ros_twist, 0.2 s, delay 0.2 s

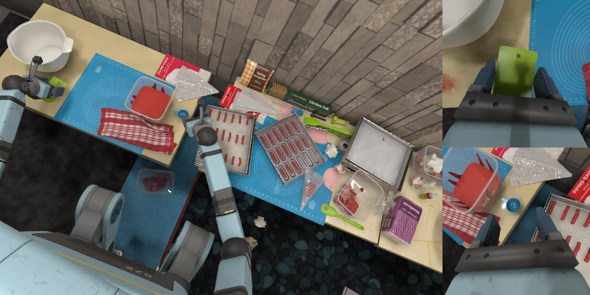R 655 11 134, 55 50 -67, 66 -75 -1, 68. L 563 598 68, 53 -7 -84, -12 -99 1, 71. Camera 244 -108 1164, 31 -3 -95, 36 -92 15

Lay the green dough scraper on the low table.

right_twist: {linear: {x: 0.041, y: 0.070, z: -0.087}, angular: {x: 0.00, y: 0.00, z: 0.00}}
right_gripper: {position: 0.068}
left_twist: {linear: {x: -0.005, y: 0.005, z: -0.078}, angular: {x: 0.00, y: 0.00, z: 0.00}}
left_gripper: {position: 0.065}
